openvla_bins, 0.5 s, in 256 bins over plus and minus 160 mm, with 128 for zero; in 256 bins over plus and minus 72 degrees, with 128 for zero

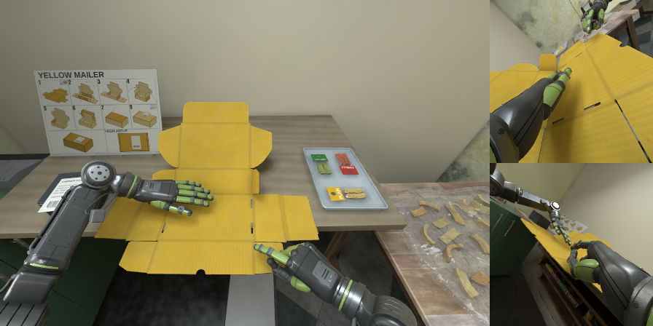R 71 236 480, -54 25 80, -54 -84 -10, 0, tips 33 78 94, 29 110 121, 5 40 64, -9 37 59, -22 38 54. L -191 148 598, 26 70 66, -96 28 8, 29, tips 55 -104 74, 27 -143 97, 4 -153 103, -18 -145 98, -40 -123 85. Base. Head -3 41. Camera 1355, 0 -75 -66

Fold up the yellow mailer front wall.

87 159 108 135 131 140 0 128 128 128 128 128 128 128 128 128 128 128 128 128 128 128 122 145 151 128 134 133 77 128 128 128 128 128 128 128 128 128 128 128 128 128 128 128 128 128 128 128 128
